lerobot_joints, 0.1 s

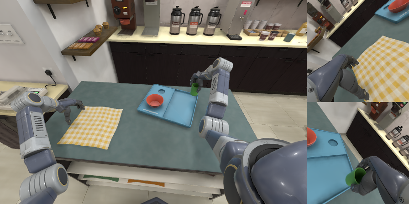R joints 32 57 6 55 17 -82 -35, 616 -486 112, 0 0 -100, 100 1 0, 45, tips 15 16 124, 21 75 125, 4 76 126, -12 69 122, -28 71 109. L joints 12 51 0 58 27 -82 -43, 659 234 78, 1 -1 -100, -83 56 -2, 92, tips 15 13 123, 21 -94 125, 4 -95 125, -12 -94 121, -28 -97 106. Torso joints 598. Base. Head -19 45. Camera 112 -27 612, 67 -23 -71, -33 -95 0
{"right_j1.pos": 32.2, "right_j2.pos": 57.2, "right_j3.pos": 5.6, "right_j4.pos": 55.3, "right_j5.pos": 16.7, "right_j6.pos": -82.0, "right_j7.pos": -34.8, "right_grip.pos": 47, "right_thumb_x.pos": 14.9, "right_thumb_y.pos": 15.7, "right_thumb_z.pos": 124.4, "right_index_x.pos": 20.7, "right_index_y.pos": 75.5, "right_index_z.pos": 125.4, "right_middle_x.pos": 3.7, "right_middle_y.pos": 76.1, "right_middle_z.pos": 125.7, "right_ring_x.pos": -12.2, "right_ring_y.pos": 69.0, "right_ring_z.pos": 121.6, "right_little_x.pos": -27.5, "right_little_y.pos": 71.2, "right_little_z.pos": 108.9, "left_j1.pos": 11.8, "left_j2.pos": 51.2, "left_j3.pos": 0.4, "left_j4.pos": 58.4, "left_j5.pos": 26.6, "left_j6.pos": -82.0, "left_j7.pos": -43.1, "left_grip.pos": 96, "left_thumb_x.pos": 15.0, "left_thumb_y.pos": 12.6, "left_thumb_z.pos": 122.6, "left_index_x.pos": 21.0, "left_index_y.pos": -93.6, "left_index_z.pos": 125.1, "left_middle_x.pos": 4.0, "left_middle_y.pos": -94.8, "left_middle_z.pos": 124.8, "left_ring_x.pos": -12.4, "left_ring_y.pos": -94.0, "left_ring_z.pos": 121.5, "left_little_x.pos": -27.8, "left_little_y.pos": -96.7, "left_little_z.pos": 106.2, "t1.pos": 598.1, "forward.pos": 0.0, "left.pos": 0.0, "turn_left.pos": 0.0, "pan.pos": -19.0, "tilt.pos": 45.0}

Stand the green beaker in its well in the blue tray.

{"right_j1.pos": 27.3, "right_j2.pos": 58.4, "right_j3.pos": 4.3, "right_j4.pos": 53.4, "right_j5.pos": 14.8, "right_j6.pos": -79.5, "right_j7.pos": -29.7, "right_grip.pos": 31, "right_thumb_x.pos": 15.9, "right_thumb_y.pos": 33.2, "right_thumb_z.pos": 121.4, "right_index_x.pos": 21.1, "right_index_y.pos": 64.8, "right_index_z.pos": 123.4, "right_middle_x.pos": 4.0, "right_middle_y.pos": 68.7, "right_middle_z.pos": 124.1, "right_ring_x.pos": -12.2, "right_ring_y.pos": 69.5, "right_ring_z.pos": 121.6, "right_little_x.pos": -27.4, "right_little_y.pos": 71.0, "right_little_z.pos": 108.9, "left_j1.pos": 13.2, "left_j2.pos": 51.2, "left_j3.pos": 0.8, "left_j4.pos": 53.4, "left_j5.pos": 27.3, "left_j6.pos": -78.0, "left_j7.pos": -47.1, "left_grip.pos": 83, "left_thumb_x.pos": 15.0, "left_thumb_y.pos": 2.6, "left_thumb_z.pos": 123.6, "left_index_x.pos": 21.0, "left_index_y.pos": -90.4, "left_index_z.pos": 125.2, "left_middle_x.pos": 4.0, "left_middle_y.pos": -90.8, "left_middle_z.pos": 124.8, "left_ring_x.pos": -12.4, "left_ring_y.pos": -91.4, "left_ring_z.pos": 121.5, "left_little_x.pos": -27.8, "left_little_y.pos": -95.7, "left_little_z.pos": 106.2, "t1.pos": 598.1, "forward.pos": 0.0, "left.pos": 0.0, "turn_left.pos": 0.0, "pan.pos": -19.0, "tilt.pos": 45.0}
